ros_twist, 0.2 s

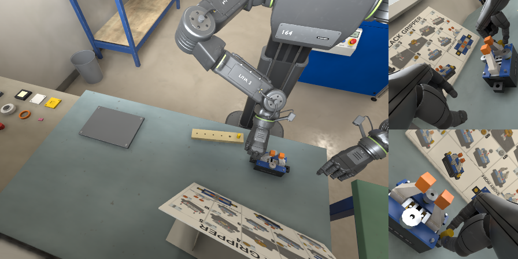R 509 -64 53, 2 -1 -100, 100 -1 2, 3, tips 13 27 104, 13 48 106, 6 37 53, -8 36 47, -18 35 43. L 526 132 102, 13 -18 -97, -69 69 -22, 13, tips 12 -21 105, 13 -58 106, 5 -36 62, -9 -34 56, -18 -33 50. Base. Camera 855 -166 677, -52 -18 -84, -30 95 -1

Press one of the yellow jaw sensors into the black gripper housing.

right_twist: {linear: {x: 0.006, y: -0.002, z: 0.002}, angular: {x: 0.01, y: 0.05, z: 0.00}}
right_gripper: {position: 0.000}
right_thumb: {thumb_x: 0.000, thumb_y: 0.000, thumb_z: 0.000}
right_index: {index_x: 0.000, index_y: 0.000, index_z: 0.000}
right_middle: {middle_x: 0.000, middle_y: 0.000, middle_z: 0.000}
right_ring: {ring_x: 0.000, ring_y: 0.000, ring_z: 0.000}
right_little: {little_x: 0.000, little_y: 0.000, little_z: 0.000}
left_twist: {linear: {x: 0.000, y: 0.000, z: 0.000}, angular: {x: 0.00, y: 0.00, z: 0.00}}
left_gripper: {position: 0.013}
left_thumb: {thumb_x: 0.000, thumb_y: 0.000, thumb_z: 0.000}
left_index: {index_x: 0.000, index_y: 0.000, index_z: 0.000}
left_middle: {middle_x: 0.000, middle_y: 0.000, middle_z: 0.000}
left_ring: {ring_x: 0.000, ring_y: 0.000, ring_z: 0.000}
left_little: {little_x: 0.000, little_y: 0.000, little_z: 0.000}
cmd_vel: {linear: {x: 0.000, y: 0.000}, angular: {z: 0.00}}
